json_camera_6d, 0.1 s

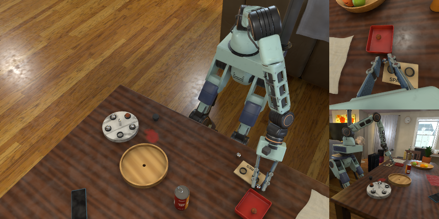R 371 289 1203, -19 94 29, -93 -27 25, 27. Camera 1147, -1 -65 -76
{"arm": {"position": [0.371, 0.289, 1.203], "rotation": [-0.312, 0.223, -0.924, -0.930, -0.270, 0.249], "gripper": 0.027}}

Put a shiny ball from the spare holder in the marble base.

{"arm": {"position": [0.371, 0.291, 1.205], "rotation": [-0.311, 0.222, -0.924, -0.930, -0.271, 0.248], "gripper": 0.027}}
